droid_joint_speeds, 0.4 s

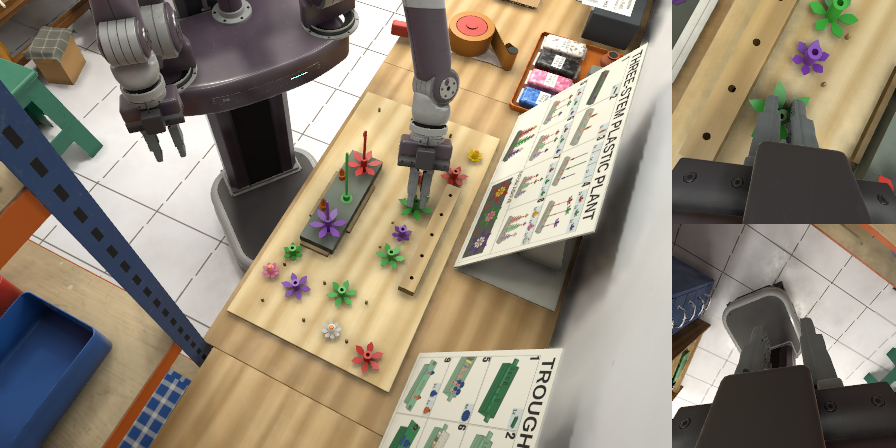R joints 14 -16 13 143 1 31 -4, 270 -239 135, 14 -3 -99, -19 -98 0, 32. L joints 6 22 30 102 90 22 -126, 519 158 39, 46 -32 -83, -57 -82 0, 12. Torso joints 647. Camera 937 -208 873, -46 21 -87, 43 90 -1

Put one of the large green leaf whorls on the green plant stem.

[0.00, 0.00, 0.00, 0.00, 0.00, 0.00, 0.00, 0.66, -0.16, -0.25, -0.42, 0.42, -0.36, -0.19, 0.78, 1.00, 0.000]
